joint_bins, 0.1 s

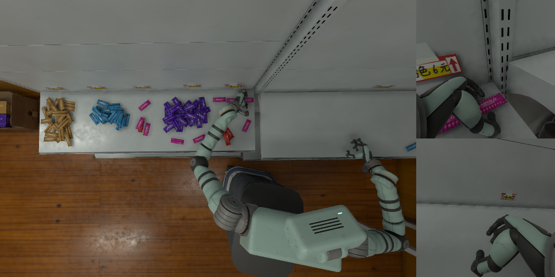R joints 2 65 10 129 76 -61 79, 468 -298 127, 16 60 -79, 96 -26 0, 22, tips 13 15 90, 13 63 92, 5 36 62. L joints 36 38 -17 87 62 -54 59, 631 209 0, 12 -60 -79, -98 -20 0, 23, tips 13 -14 91, 14 -63 91, 5 -37 59. Torso joints 151. Base. Camera 333 355 1174, 4 2 -100, 19 -98 -1

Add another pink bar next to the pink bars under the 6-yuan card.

128 128 128 128 128 128 128 70 128 128 128 128 128 128 128 128 128 128 128 128 128 128 128 129 66 128 127 128 128 131 128 128 128 128 128 128 128 128
